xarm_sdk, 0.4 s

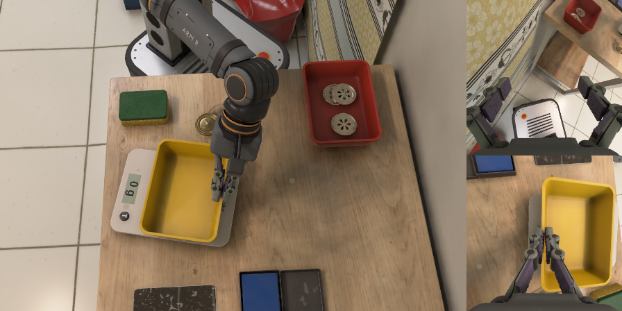R 536 -480 65, 12 -47 -87, -82 -54 17, 2. L 283 112 132, 65 -37 -66, -22 -93 31, 106. Camera 801 -722 959, -30 31 -90, 74 67 -1
right.set_servo_cartesian([536.1, -479.6, 65.0, 168.7, -26.9, -51.4])
right.set_gripper_position(17)
left.set_servo_cartesian([282.7, 112.5, 131.7, 154.9, -43.0, 4.5])
left.set_gripper_position(850)

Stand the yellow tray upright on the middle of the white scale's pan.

right.set_servo_cartesian([536.0, -479.8, 62.7, 168.7, -26.8, -51.4])
right.set_gripper_position(208)
left.set_servo_cartesian([282.6, 112.6, 131.7, 154.9, -43.0, 4.6])
